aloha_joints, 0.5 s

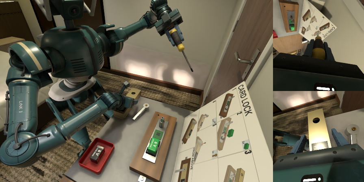R joints 61 34 -84 119 -93 42 -28, 301 78 37, -18 79 -58, 98 21 -1, 80. L joints 133 71 -97 121 -84 62 161, 463 219 353, 71 -39 -58, 70 40 59, 29. Torso joints 264. Base. Camera 673 -367 524, -47 65 -59, 81 59 1
[2.317, 1.237, -1.697, 2.106, -1.460, 1.075, 2.816, 0.26, 1.072, 0.585, -1.461, 2.082, -1.615, 0.736, -0.482, 0.73, 0.264, 0.000, 0.000, 0.000]

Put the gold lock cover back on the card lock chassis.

[2.317, 1.238, -1.697, 2.107, -1.461, 1.074, 2.816, 0.00, 1.070, 0.586, -1.461, 2.080, -1.614, 0.736, -0.486, 0.37, 0.264, 0.000, 0.000, 0.000]
